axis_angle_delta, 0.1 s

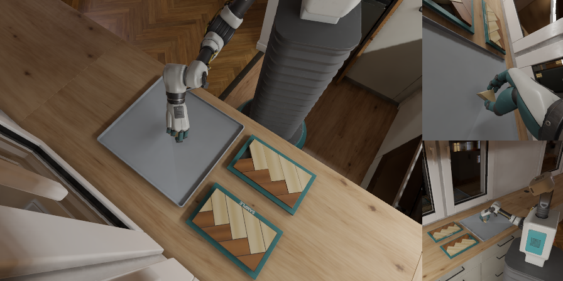R 541 -427 57, 16 -25 -95, 86 51 1, 24, tips 15 25 124, 24 63 126, 6 65 125, -10 40 59, -22 40 53. Base. Camera 883 -207 851, -39 -11 -91, -24 97 -1

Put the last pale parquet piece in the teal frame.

position: 0.1 5.6 0.8; rotation: 0.04 0.01 1.00 7.6; gripper: 0.9; thumb: 0.1 0.9 -0.2; index: -0.1 -0.6 -0.2; middle: 0.0 -0.4 -0.1; ring: 0.0 0.1 -0.1; little: 0.0 0.1 -0.2
base: 0.0 0.0 0.0
